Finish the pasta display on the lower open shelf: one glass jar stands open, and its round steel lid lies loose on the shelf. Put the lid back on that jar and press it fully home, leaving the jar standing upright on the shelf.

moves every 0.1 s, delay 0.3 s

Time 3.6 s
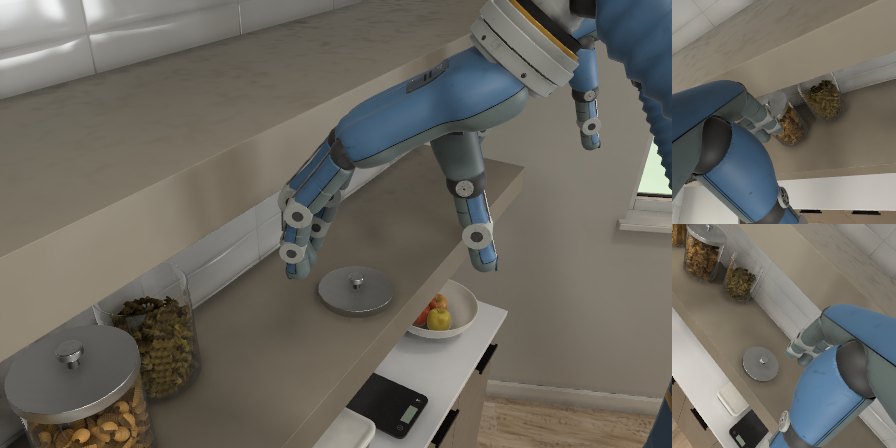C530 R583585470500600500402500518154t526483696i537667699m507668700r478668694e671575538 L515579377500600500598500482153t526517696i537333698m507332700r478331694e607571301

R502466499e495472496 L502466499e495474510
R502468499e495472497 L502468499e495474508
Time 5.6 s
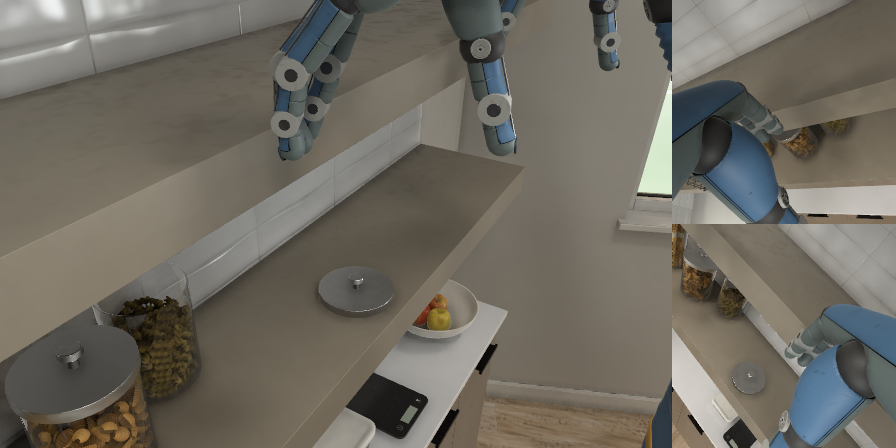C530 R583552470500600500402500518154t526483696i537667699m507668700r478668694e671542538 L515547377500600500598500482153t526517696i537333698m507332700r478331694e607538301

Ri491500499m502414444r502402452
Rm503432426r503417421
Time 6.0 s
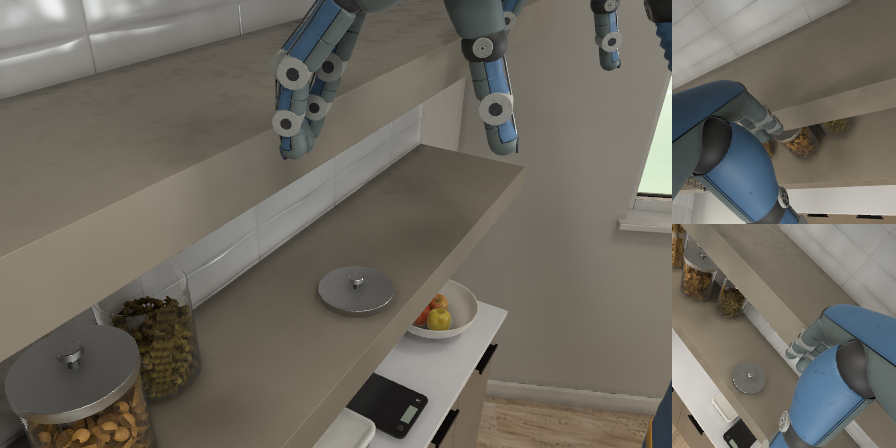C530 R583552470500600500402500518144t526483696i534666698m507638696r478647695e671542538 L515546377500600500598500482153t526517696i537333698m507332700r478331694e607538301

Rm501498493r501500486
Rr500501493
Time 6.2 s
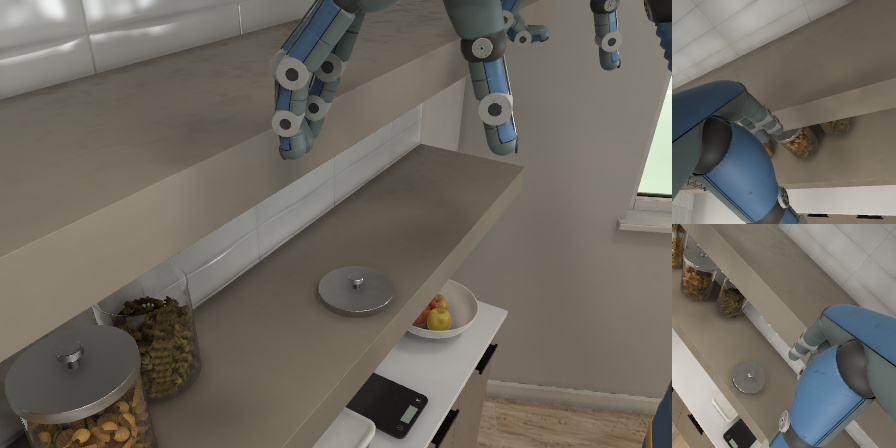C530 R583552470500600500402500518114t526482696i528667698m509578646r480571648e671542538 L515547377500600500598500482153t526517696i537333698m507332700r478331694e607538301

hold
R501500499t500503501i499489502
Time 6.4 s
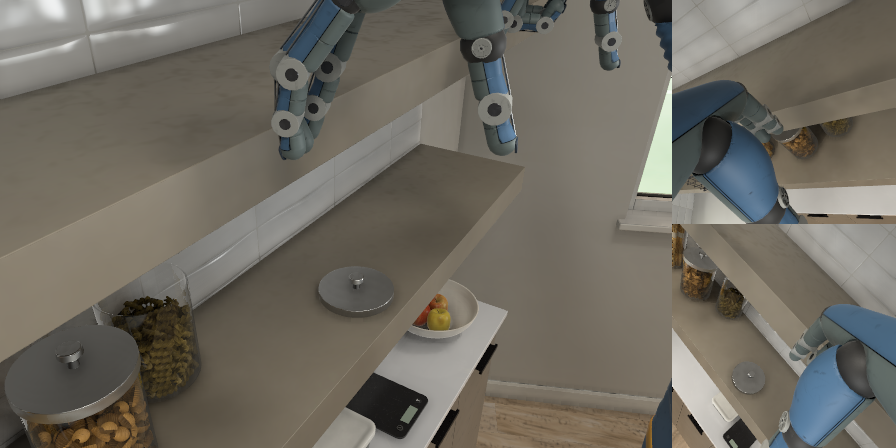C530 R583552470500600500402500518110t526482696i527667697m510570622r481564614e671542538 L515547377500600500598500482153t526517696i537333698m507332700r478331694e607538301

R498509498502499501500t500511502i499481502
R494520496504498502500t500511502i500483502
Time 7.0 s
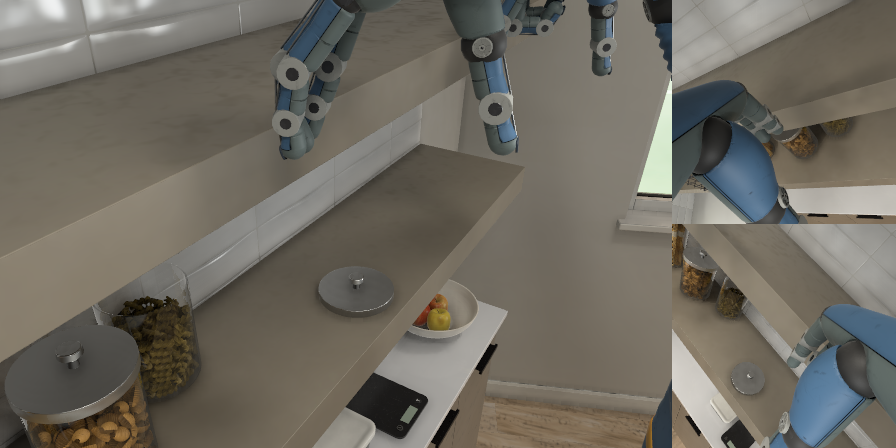C530 R582555470499600502402499517092t527492698i526649700m511570620r481565607e671543539 L515546377500600500598500482153t526517696i537333698m507332700r478331694e607538301

R484556490517490506500t500511500i500488500
R485556490518489506500t500510500i500490500
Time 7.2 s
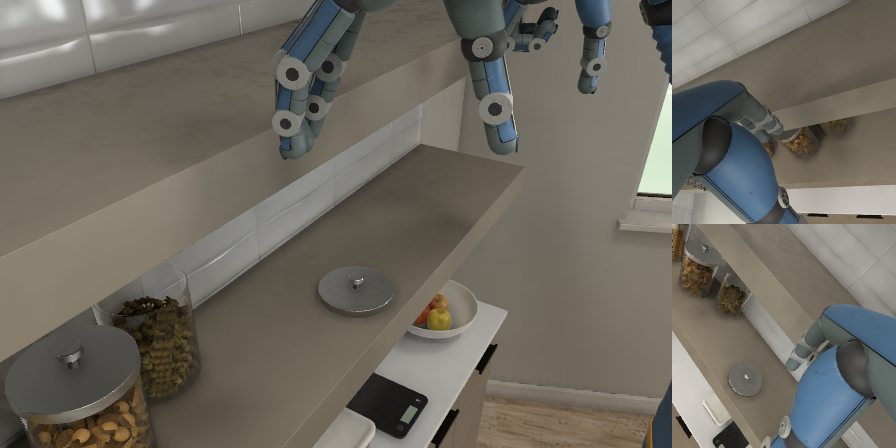C530 R579563469497600508401496514083t527498698i526643700m511570620r481565607e670545540 L515547377500600500598500482153t526517696i537333698m507332700r478331694e607538301

R486553490517489507500t500510500i500495500
R487552491517489507500t500510500i500498500
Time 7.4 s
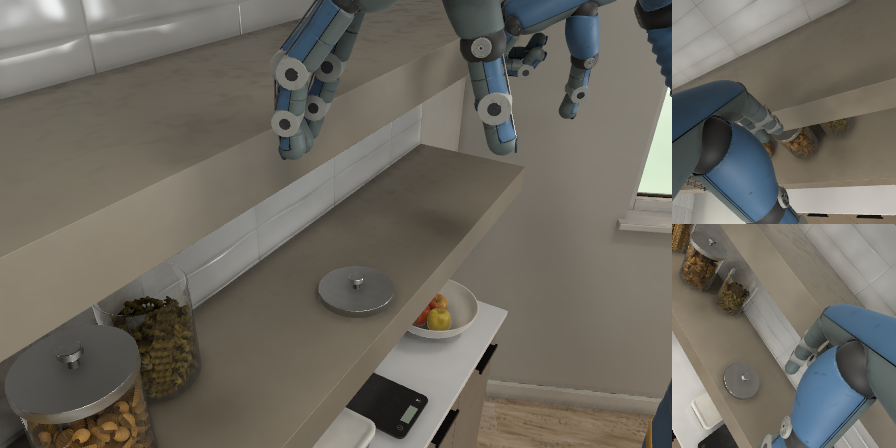C530 R575572469493598517401492508073t527504698i526636700m511570620r481565607e668546541 L515547377500600500598500482153t526517696i537333698m507332700r478331694e607538301

R488550492517489507500t500510500
R488549493518489507500t500502500i501494500m500500498r500500499e477506495
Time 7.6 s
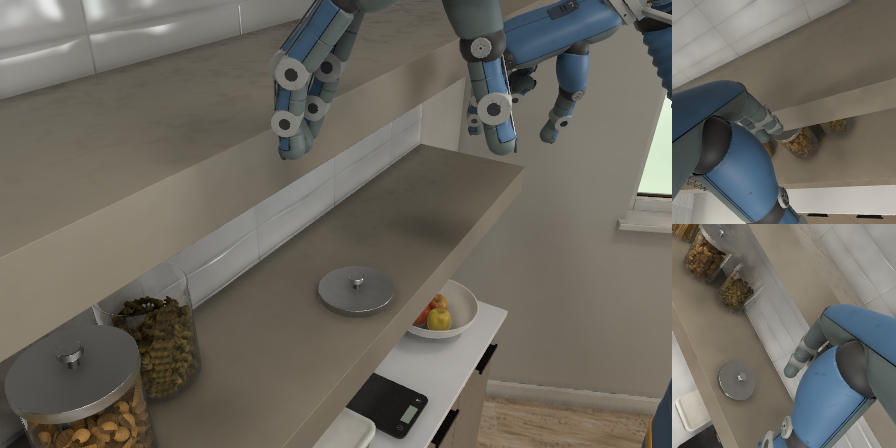C530 R572582468489596527401488501062t527511698i526628700m511570620r481565607e666547541 L515547377500600500598500482153t526517696i537333698m507332700r478331694e607538301

R487549493518488507500t500501500i500499500m500500499
R487549493517489507500t500503500i500497500
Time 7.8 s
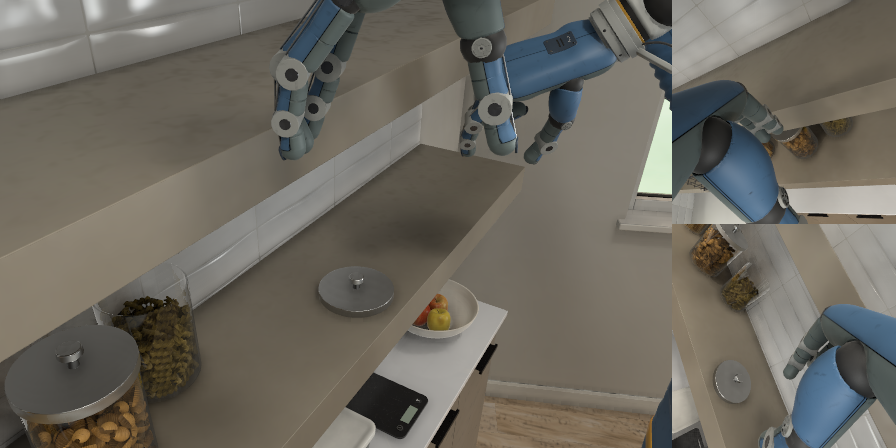C530 R569592467483592537401485493055t527517698i526626700m511570620r481565607e664547541 L515547377500600500598500482153t526517696i537333698m507332700r478331694e607538301

R486549494517489506500t500503500i500503500
R486548495517489506500i500502500
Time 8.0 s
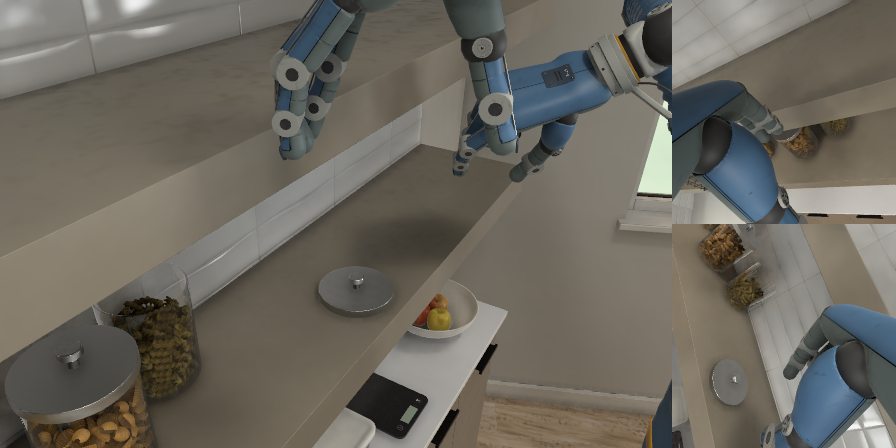C530 R566600466477586545403482485050t527522698i527625700m511570620r481565607e661548540 L515546377500600500598500482153t526517696i537333698m507332700r478331694e607538301

R483547497518489506500e466509487
R481547498518488507500e463513487
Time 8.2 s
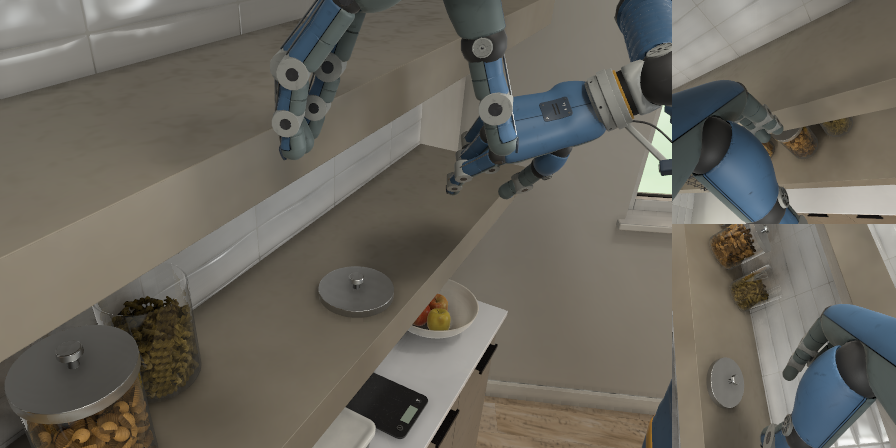C530 R563608466470579553405480476049t527522698i527624700m511570619r481565606e657548538 L515547377500600500598500482153t526517696i537333698m507332700r478331694e607538301

R478547501518488507500r500500501e460516487
R474548504518488507500e460519488
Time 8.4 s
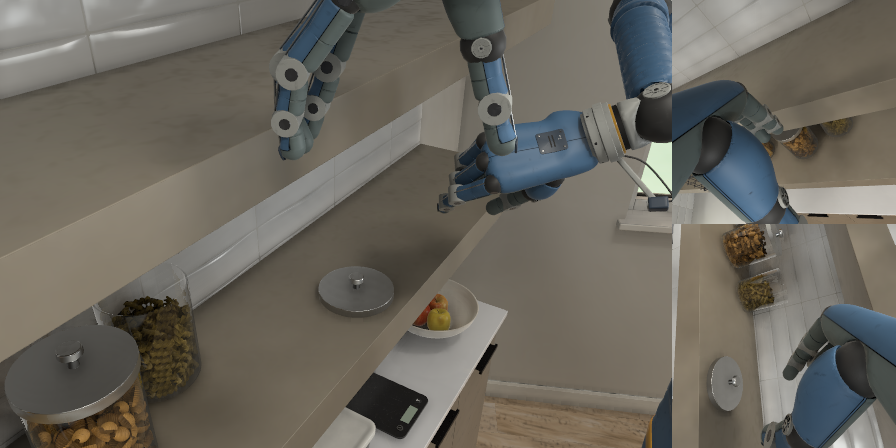C530 R560617466465572559407480469048t527524698i527625700m511570619r481565606e653548536 L515547377500600500598500482153t526517696i537333698m507332700r478331694e607538301

R469547507518489506500e459523490
R464546510517489506500
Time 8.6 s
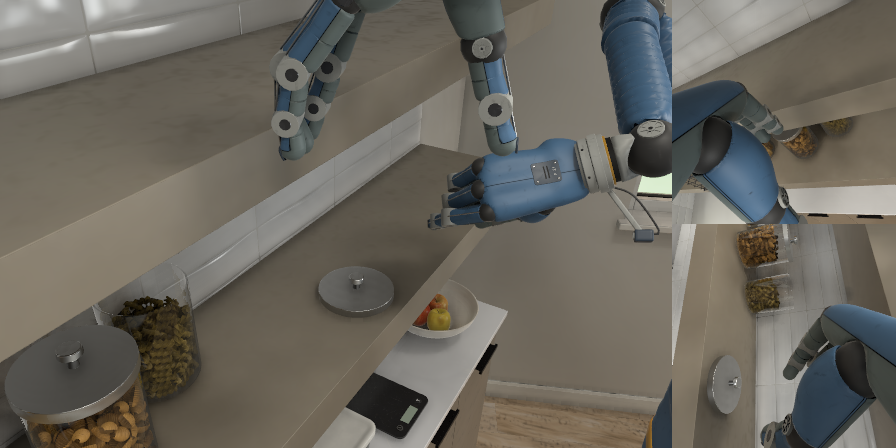C530 R556624466458564565410481460048t527524698i527625700m511570619r481565606e647549533 L515547377500600500598500482153t526517696i537333698m507332700r478331694e607538301

R460542513517489506500
R457539516515490506500e470530500
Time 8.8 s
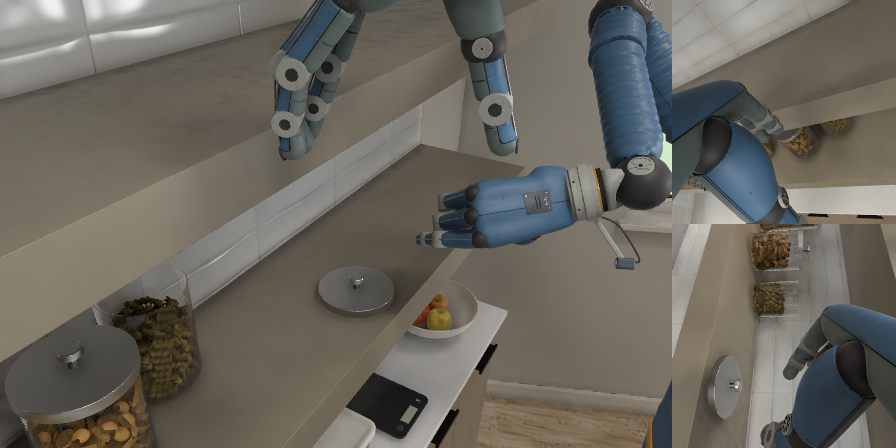C530 R551632466451554568414482452048t527524698i527625700m511570619r481565607e640552530 L515546377500600500598500482153t526517696i537333698m507332700r478331694e607538301

R457532518513491505500e476529504
R459525519510493504500e482526507
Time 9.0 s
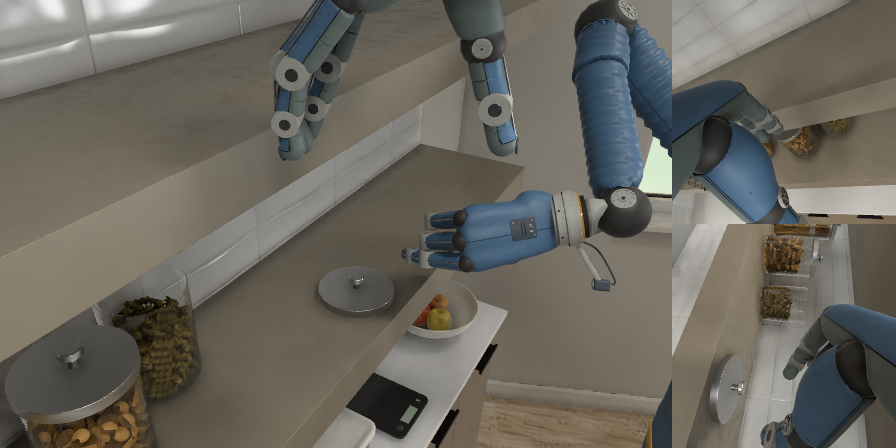C530 R544640468445545571418485445048t527524698i527625700m511570619r481565607e633555528 L515547377500600500598500482153t526517696i537333698m507332700r478331694e607538301

R465517517507495503500e488520508
R472511514e492516508
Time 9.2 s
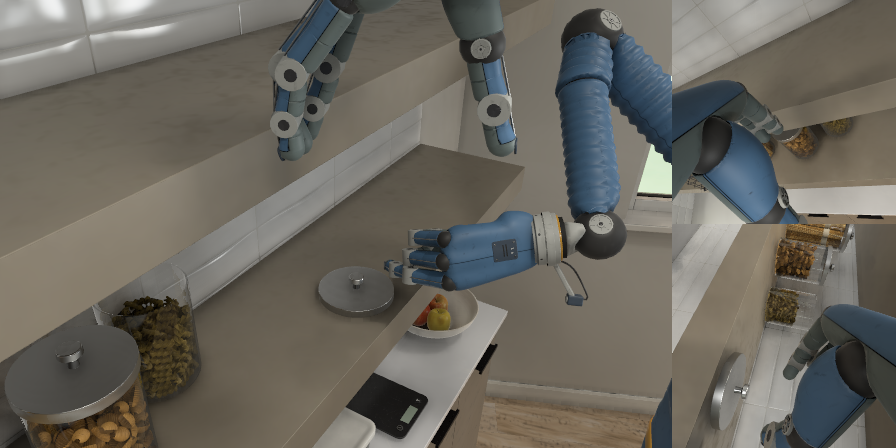C530 R536647470439535571422488439048t527524698i527625700m511570619r481565607e628560527 L515547377500600500598500482153t526517696i537333698m507332700r478331694e607538301

R483505509501498501500
hold
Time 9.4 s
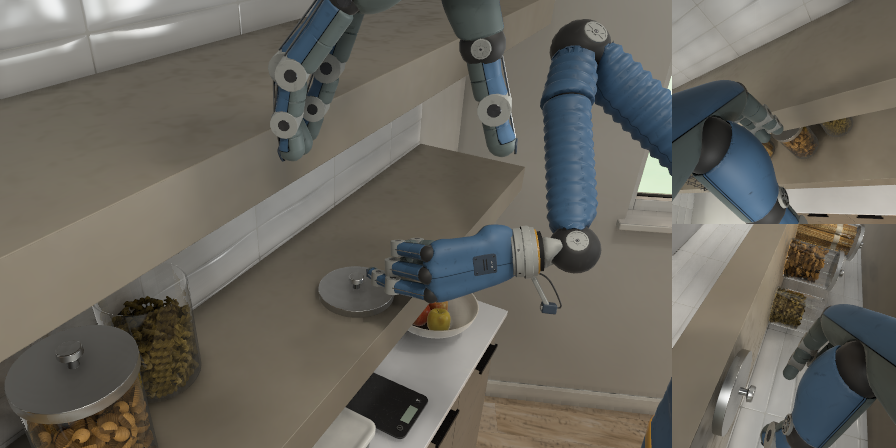C530 R528652474436529571424491435048t527524698i527625700m511570619r481565607e624564528 L515547377500600500598500482153t526517696i537333698m507332700r478331694e607538301

hold
hold
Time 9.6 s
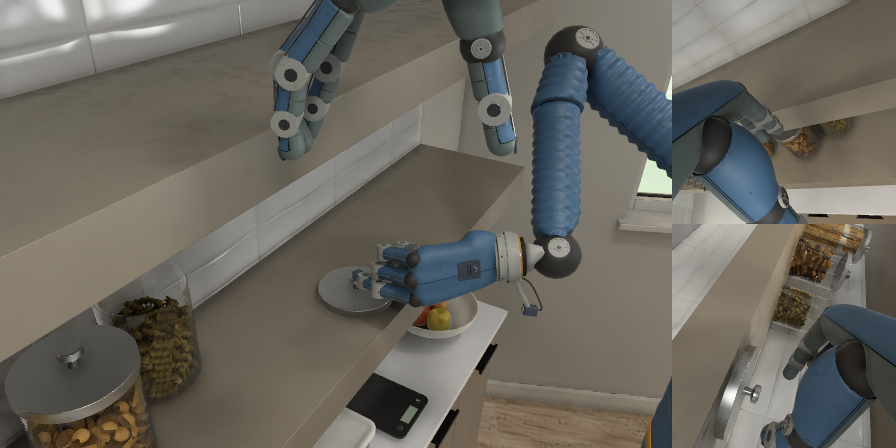C530 R523654476434526571426492433048t527524698i527625700m511570619r481565607e622567528 L515547377500600500598500482153t526517696i537333698m507332700r478331694e607538301

R501498501
hold
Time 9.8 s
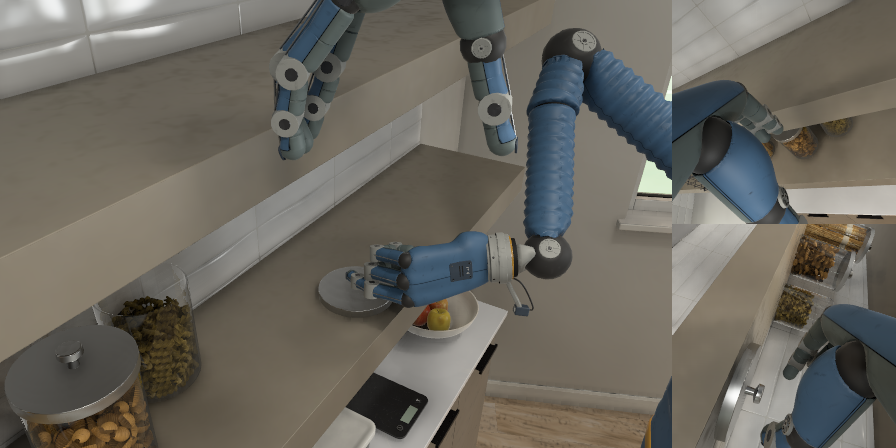C530 R521655478433525570426492433048t527524698i527625700m511570619r481565607e622568529 L515547377500600500598500482153t526517696i537333698m507332700r478331694e607538301

hold
R501498501
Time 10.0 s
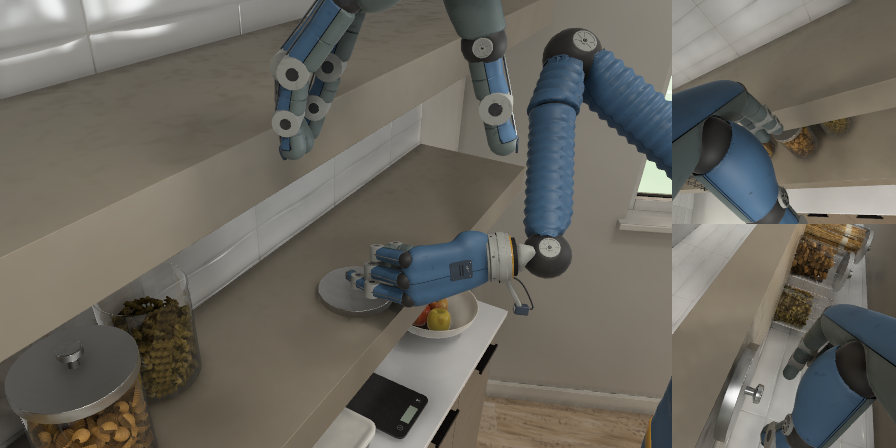C530 R521655477433525570427492433048t527524698i527625700m511570619r481565607e623568530 L515546377500600500598500482153t526517696i537333698m507332700r478331694e607538301

R502497501
hold
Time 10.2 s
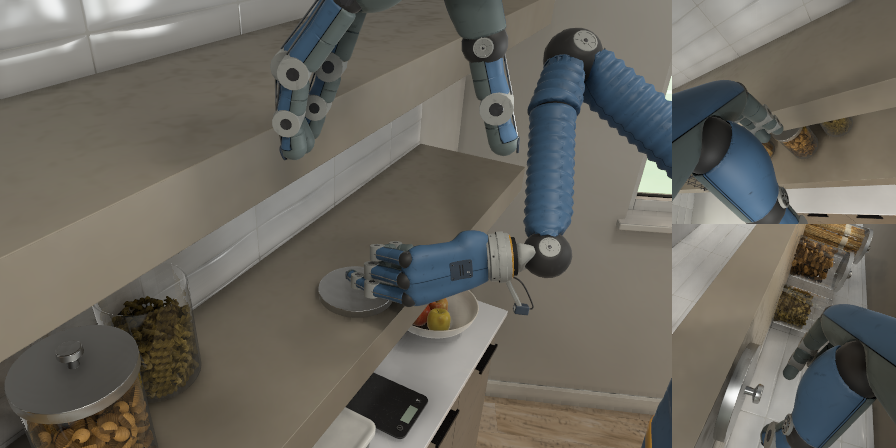C530 R521655478433525570427492433048t527524698i527625700m511570619r481565607e623568530 L515546377500600500598500482153t526517696i537333698m507332700r478331694e607538301

hold
hold
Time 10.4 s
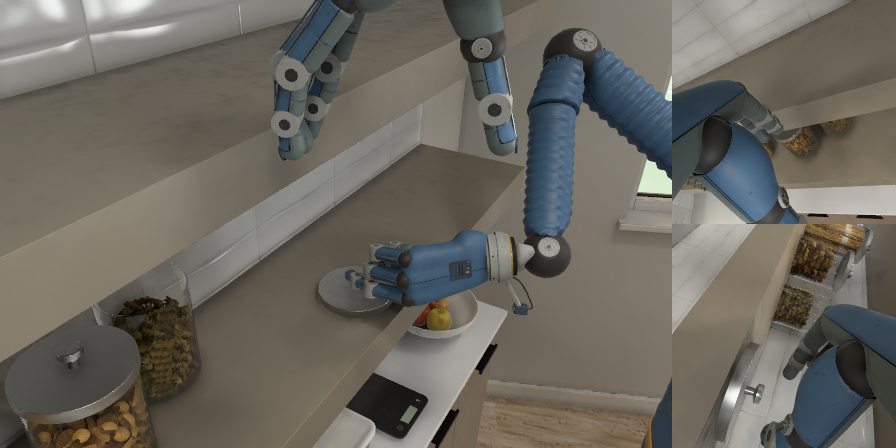C530 R520655478433526570427492433048t527524698i527625700m511570619r481565607e623568530 L515547377500600500598500482153t526517696i537333698m507332700r478331694e607538301

hold
hold
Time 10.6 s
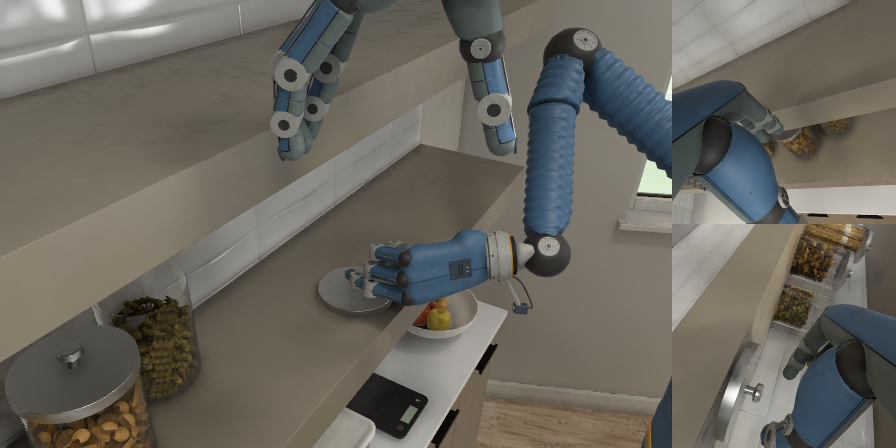C530 R520655478433526570427492433048t527524698i527625700m511570619r481565607e623567530 L515547377500600500598500482153t526517696i537333698m507332700r478331694e607538301

R495504502t500506500i500495500
R489509505
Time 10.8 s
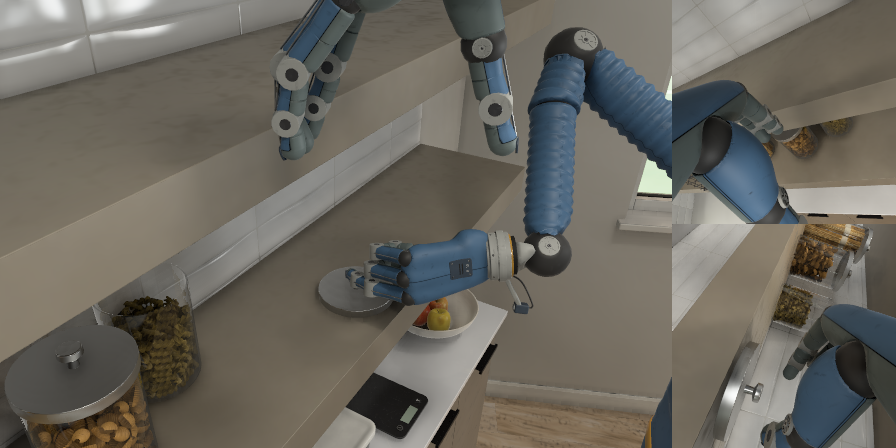C530 R521655478433526570427492433048t527524698i527625700m511570619r481565607e623567530 L515547377500600500598500482153t526517696i537333698m507332700r478331694e607538301

R484515508t500506500i500495500
R484517508t500505500i500495500
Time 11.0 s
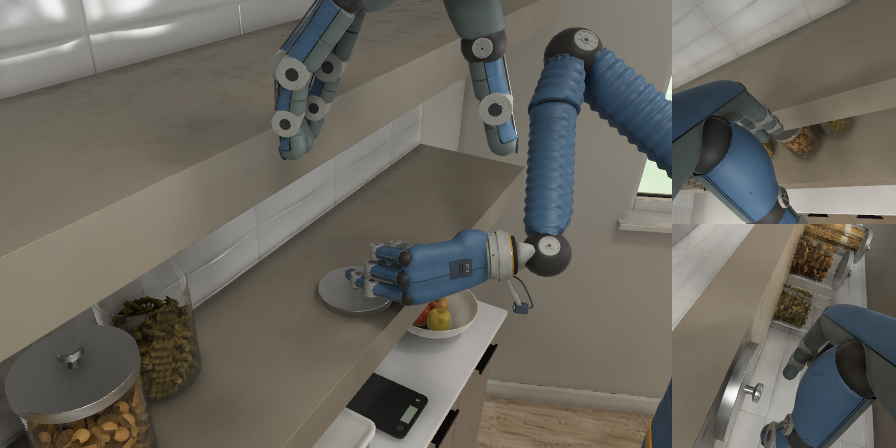C530 R520655478433526570427492433048t527524698i527625700m511570619r481565607e623567530 L515547377500600500598500482153t526517696i537333698m507332700r478331694e607538301

R488517506t500505500i500495500e489516502 L502499500
R493514503t500505500i500495500e490516502
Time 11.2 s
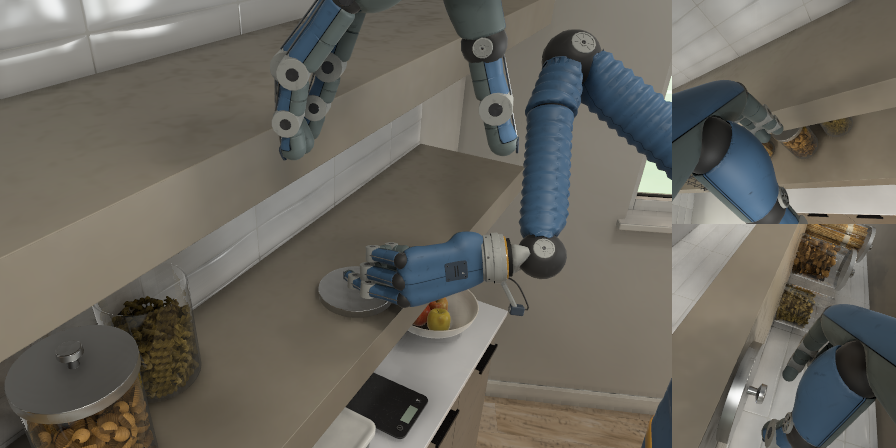C530 R518657479433526570426492433041t527528698i527621700m511570619r481565607e622568530 L515546377500600500598500482153t526517696i537333698m507332700r478331694e607538301

R498508501t500507500i500495500
Rt500507500i500495500
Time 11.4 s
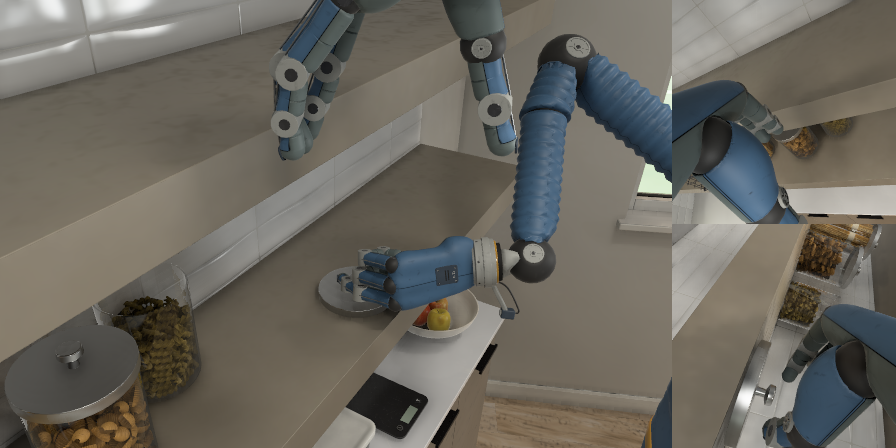C530 R515660481434526570426492433037t527531698i527619700m511570619r481565607e620570530 L515547377500600500598500482153t526517696i537333698m507332700r478331694e607538301

R502499500t499507500i500494500
Rt499506500i500494500
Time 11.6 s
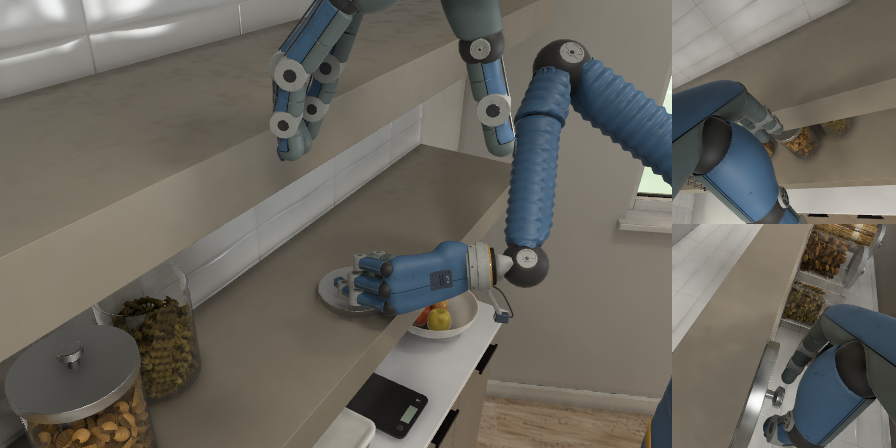C530 R513663481433526570426492433033t527534698i527616700m511569619r481565607e619573530 L515547377500600500598500482153t526517696i537333698m507332700r478331694e607538301

Rt500505500i501494500
Rt500505500i500494500
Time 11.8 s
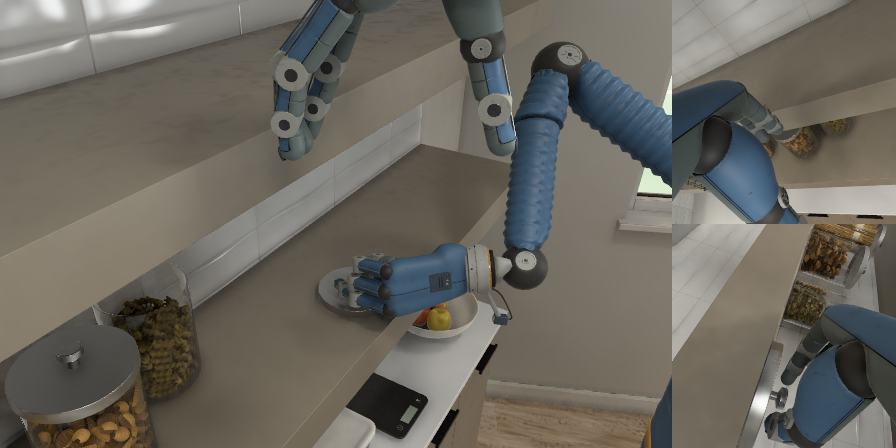C530 R513663481433525570426492433027t527539698i527613700m511569619r481565607e618574530 L515547377500600500598500482153t526517696i537333698m507332700r478331694e607538301

Rt500505500i500494500
Rt500505500i500494500
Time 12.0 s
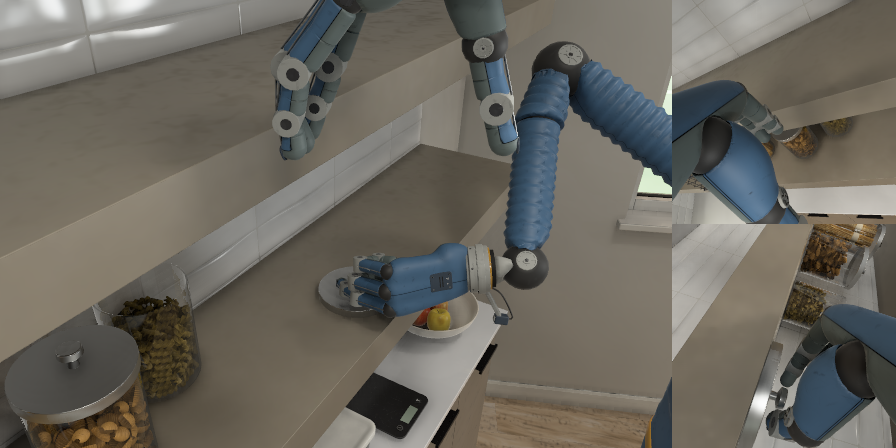C530 R513663481433525570427492433021t526543698i527610700m511569619r481565607e618574530 L515546377500600500598500482153t526517696i537333698m507332700r478331694e607538301

Rt500500499i501494500
Rt500498500i501494500
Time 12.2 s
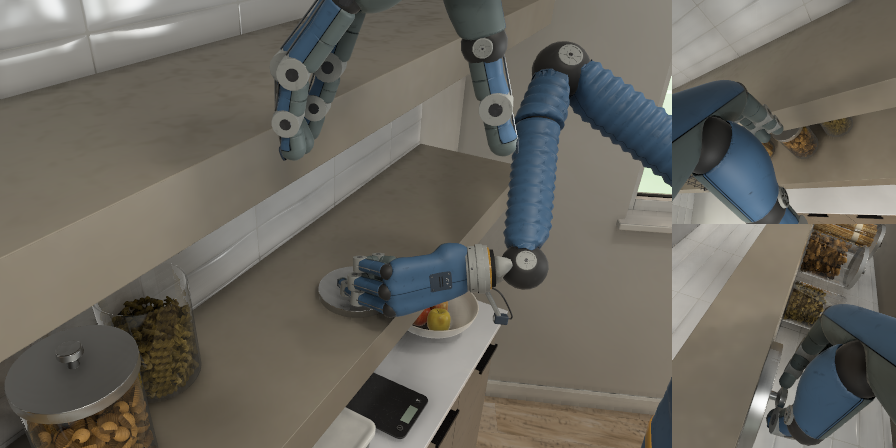C530 R513663481433525570427492433017t526545698i528606700m511569619r481565607e618574530 L515547377500600500598500482153t526517696i537333698m507332700r478331694e607538301

Rt500502499i500498499
Rt501509499i501493498m500500498r500500497
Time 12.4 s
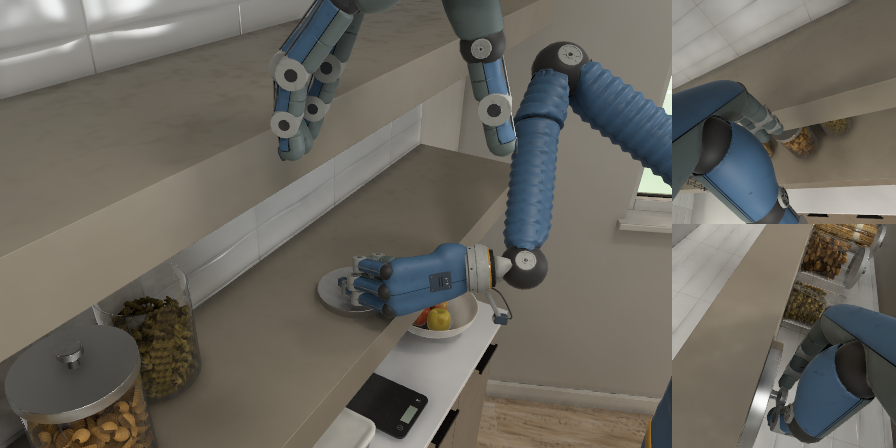C530 R513664481433526570426492433012t526548698i528603700m511569619r481565607e618574530 L515547377500600500598500482153t526517696i537333698m507332700r478331694e607538301

Rt501513497i501491497m500499495r500500495
hold
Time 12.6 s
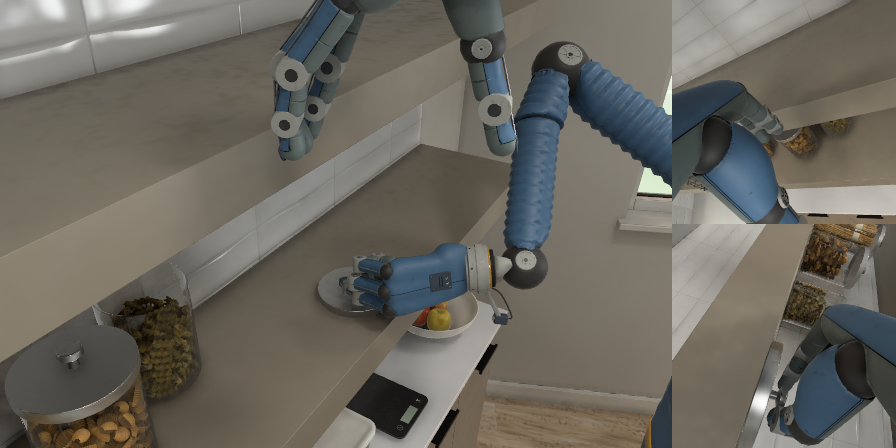C530 R513663481433526570427492433013t526546698i529600701m511569619r481565607e618574530 L515547377500600500598500482153t526517696i537333698m507332700r478331694e607538301

Ri502490497m500500495r500500495
Rt501511498i502489497m500500495r500500495
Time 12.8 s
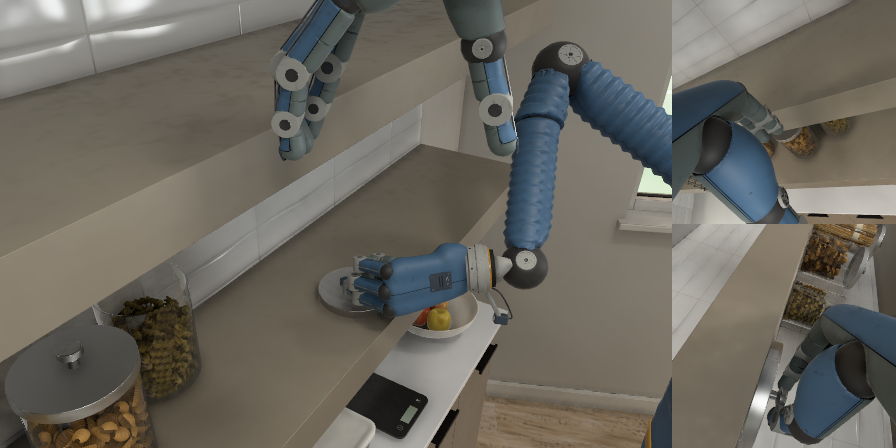C530 R513663481433526570427492433011t526548698i529600700m511570618r481565605e618574530 L515547377500600500598500482153t526517696i537333698m507332700r478331694e607538301

Rm500500495
Rt501512497i501489497m500500495r500501496
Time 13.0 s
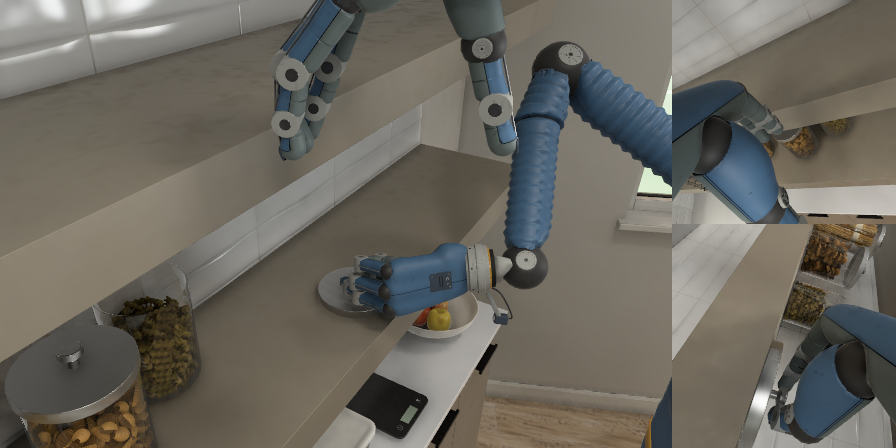C530 R513663481433526570427492433009t526549698i529600700m511569615r481565602e618574530 L515547377500600500598500482153t526517696i537333698m507332700r478331694e607538301

Ri502488497m500500495r500501496
Rm500500495r500501496
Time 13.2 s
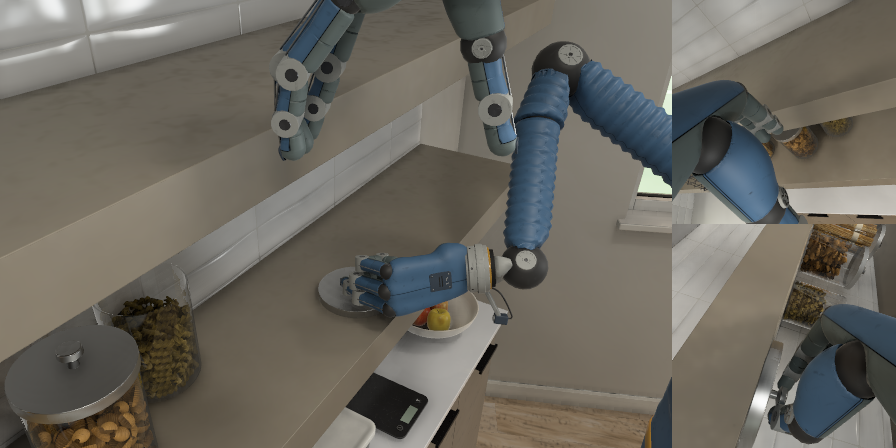C530 R513663481433525570427492433010t526549698i529600700m511569611r481565599e618574530 L515547377500600500598500482153t526517696i537333698m507332700r478331694e607538301

R502498499t501513497i502487497m500500495r500501496
Ri502487496m500501496r500501496
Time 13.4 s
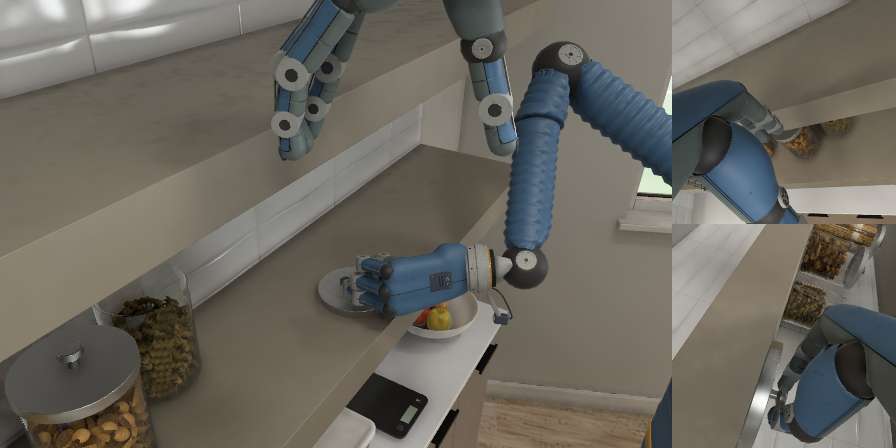C530 R513663481433526570426492433009t526549698i529600700m511569608r481565597e618574530 L515547377500600500598500482153t526517696i537333698m507332700r478331694e607538301

Rt501515496i502485495m500502497r500502497
Rm500502498r500502498
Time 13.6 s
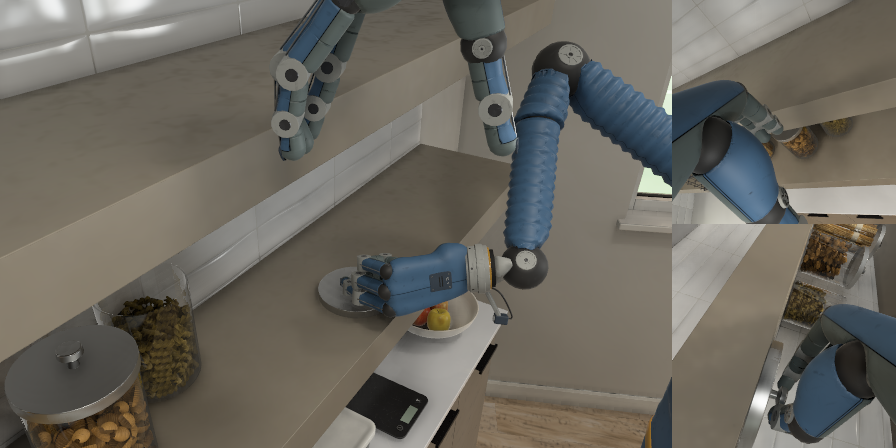C530 R513663481433525570426492433009t526549698i529600700m511569605r481566594e618574530 L515547377500600500598500482153t526517696i537333698m507332700r478331694e607538301

Rr500502499
Rt501516496i502484496
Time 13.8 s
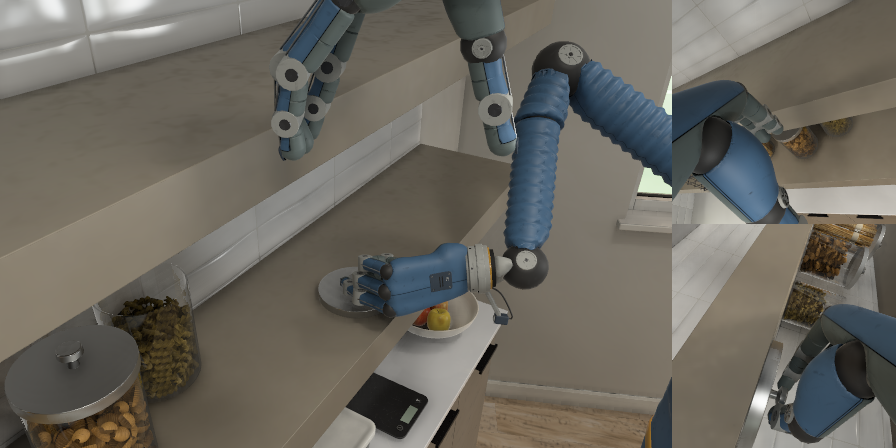C530 R513663481433526570427492433010t526549698i529599700m511570602r481567591e618574530 L515547377500600500598500482153t526517696i537333698m507332700r478331694e607538301

R502494500
R502485499t501517495
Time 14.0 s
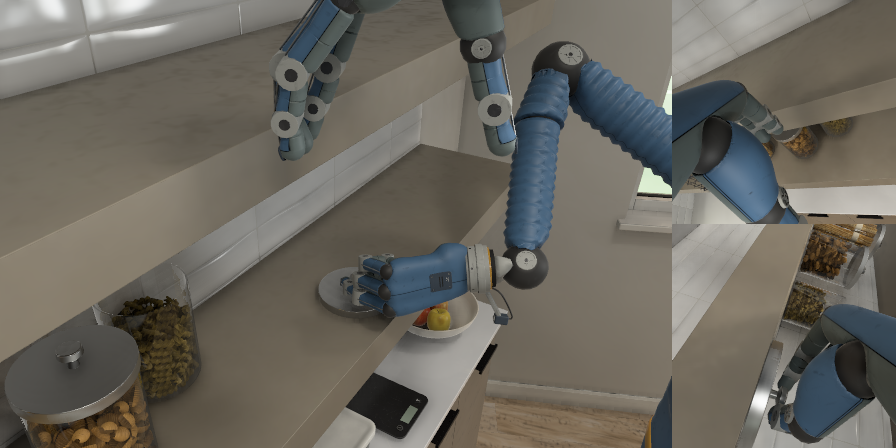C530 R513663481433526570426492433010t526550698i529599699m511571601r481568590e618574530 L515547377500600500598500482153t526517696i537333698m507332700r478331694e607538301

R499472498i503483494
R495461495t502519495i503480494e513481499
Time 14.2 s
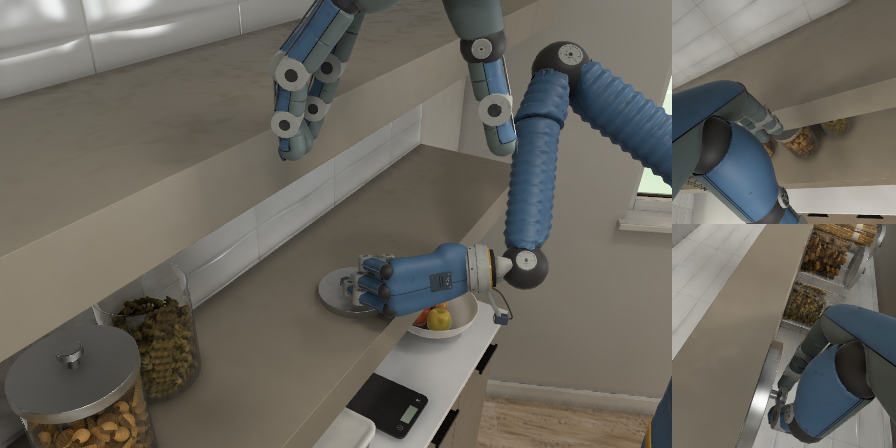C530 R513663481433526570426492433010t526550698i529599700m511572601r481569590e618574530 L515547377500600500598500482153t526517696i537333698m507332700r478331694e607538301

R489453491500499499500t502521494i504478493e514479496
R481449485500498500500e511479493
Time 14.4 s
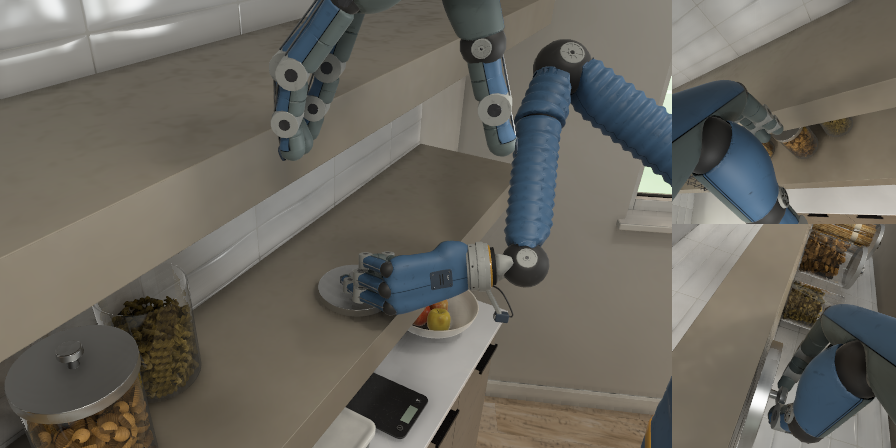C530 R513661481433525570427492433010t526550698i529600700m511572601r481569590e619573530 L515547377500600500598500482153t526517696i537333698m507332700r478331694e607538301

R473450480500497500500e506481488
R466453476499496500500i503479493e500486484
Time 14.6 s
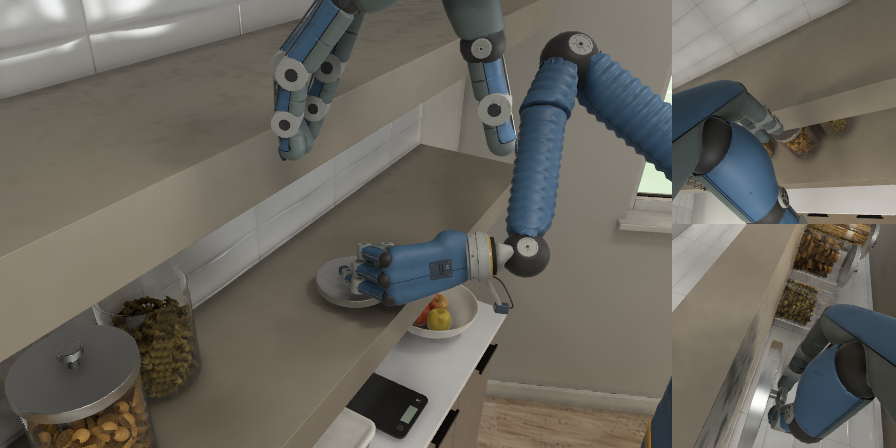C530 R512654480433525570427492433010t526550698i529599700m511572601r481569590e622569530 L515547377500600500598500482153t526517696i537333698m507332700r478331694e607538301

R461458473499495500500e495491482
R459461471499494501500
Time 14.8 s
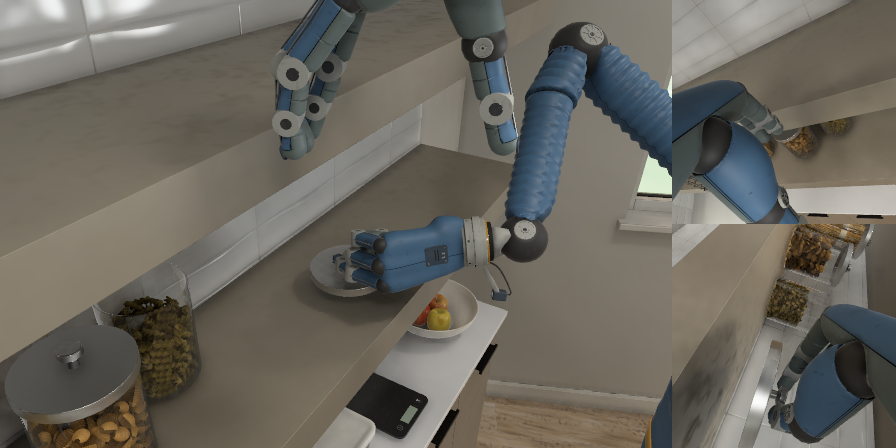C530 R508646478433525569427493432010t526550698i529599700m511572601r481569590e625565529 L515546377500600500598500482153t526517696i537333698m507332700r478331694e607538301

R458464471500493501500
R458464471500492502500
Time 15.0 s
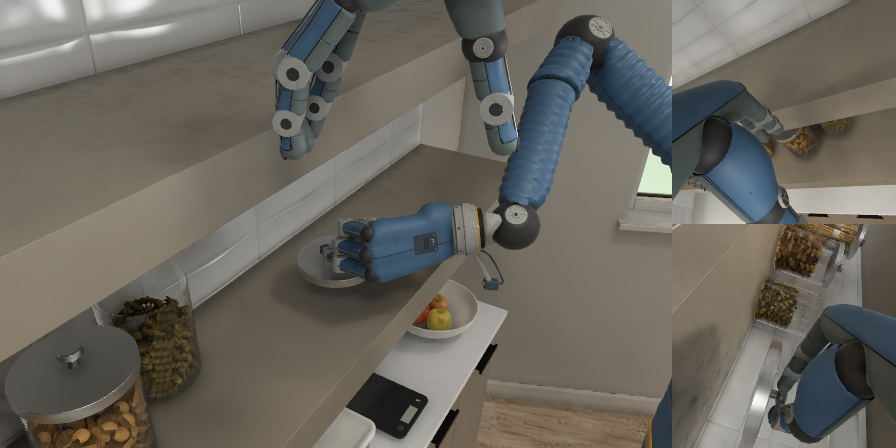C530 R502638474432526568428493431010t526550698i529599700m511572601r481569590e625561526 L515547377500600500598500482153t526517696i537333698m507332700r478331694e607538301

R458464471499491502500e487503482
R459464471499491502500e485506483
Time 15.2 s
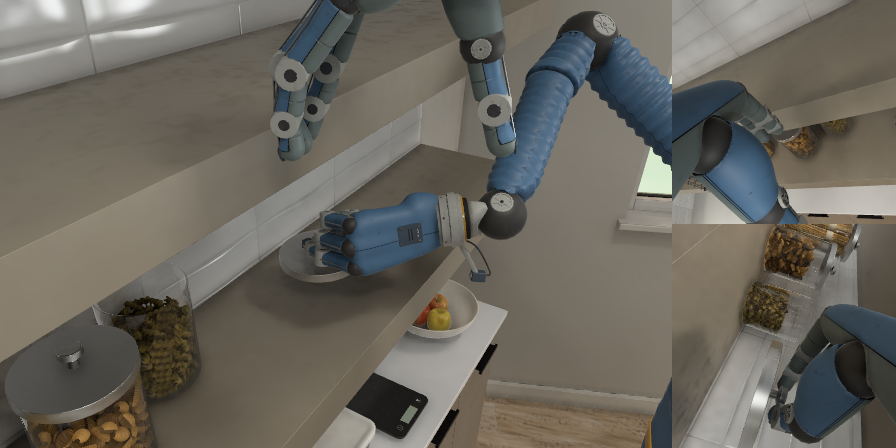C530 R494632469430527566430493429010t526550698i529599700m511572601r481569590e625559522 L515547377500600500598500482153t526517696i537333698m507332700r478331694e607538301

R458467471499492501500e482509481
R456470470499492501500
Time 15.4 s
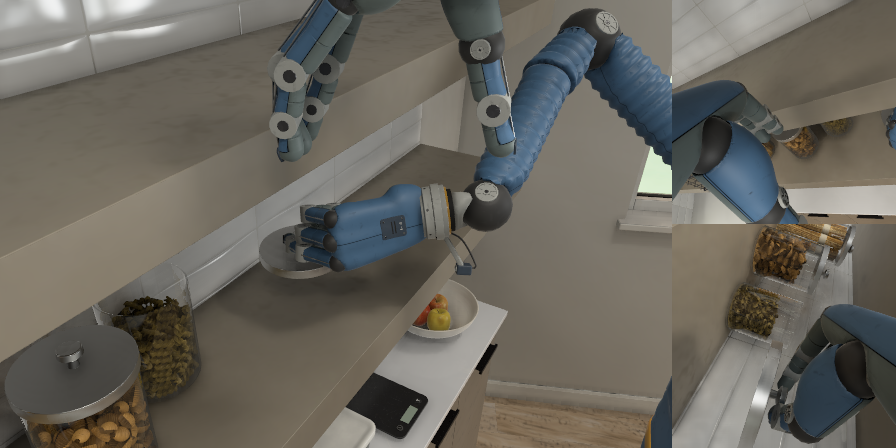C530 R486626464428526564432494427010t526550698i529599700m511572601r481569590e623557517 L515547377500600500598500482153t526517696i537333698m507332700r478331694e607538301

R453476469499492502500
R451483468499492502500
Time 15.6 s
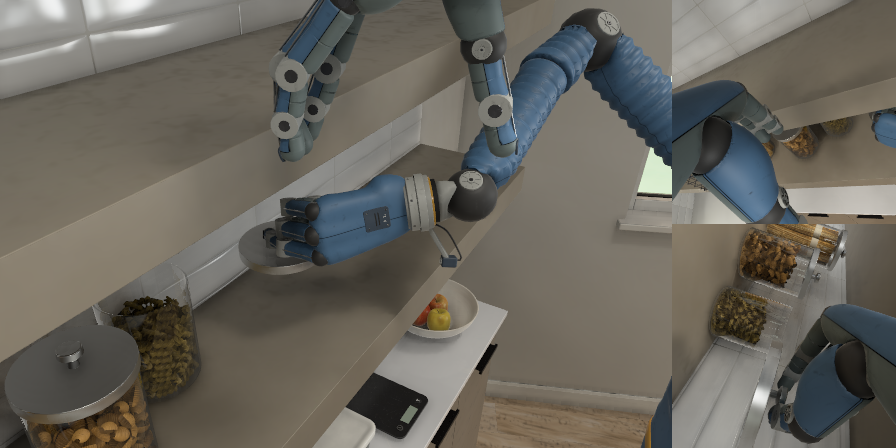C530 R478621458425526561436493424010t526550698i529599700m511572601r481569590e622556514 L515547376500600500598500482153t526517696i537333698m507332700r478331694e607538301

R451490467500492502500e467525468
R450495467500493502500e464531465
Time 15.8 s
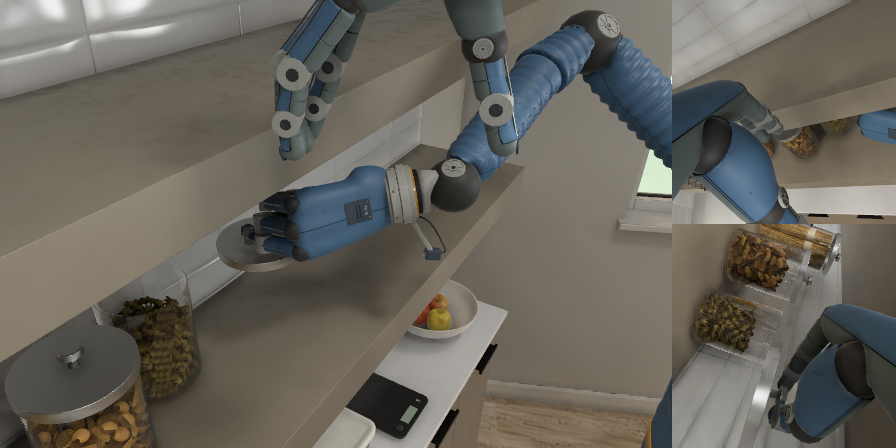C530 R469616453424527558438494422010t526550698i529599700m511572601r481569590e619556509 L515547377500600500598500482153t526517696i537333698m507332700r478331694e607538301

R451498467e464534460
R451501468499496502500e467531446
